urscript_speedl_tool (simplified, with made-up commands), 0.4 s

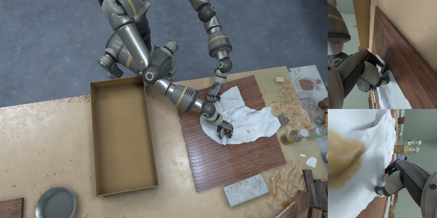R 326 1105 232, 8 73 -68, 99 0 11, 22, tips 11 17 104, 12 67 105, 5 37 56, -8 34 51, -18 33 46. L 292 1105 421, 34 73 -59, 86 1 51, 17, tips 12 -20 104, 12 -61 105, 5 -37 58, -8 -34 52, -18 -34 47. Camera 1123, 1 95 33, 100 -1 0

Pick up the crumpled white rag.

right: speedl(in_tool([0.001, 0.001, 0.001, 0.00, 0.00, 0.00]), a=5)
right: rq_move(255)
right: set_thumb([0.004, 0.047, -0.010])
right: set_index([0.005, -0.046, -0.010])
right: set_middle([-0.002, 0.000, 0.007])
right: set_ring([0.001, 0.001, 0.004])
right: set_little([0.000, -0.002, 0.004])
left: speedl(in_tool([0.000, 0.000, 0.000, 0.00, 0.00, 0.00]), a=5)
left: rq_move(255)
left: set_thumb([0.005, -0.047, -0.011])
left: set_index([0.005, 0.047, -0.012])
left: set_middle([0.000, 0.000, -0.001])
left: set_ring([0.000, 0.003, 0.004])
left: set_little([0.002, 0.000, 0.000])
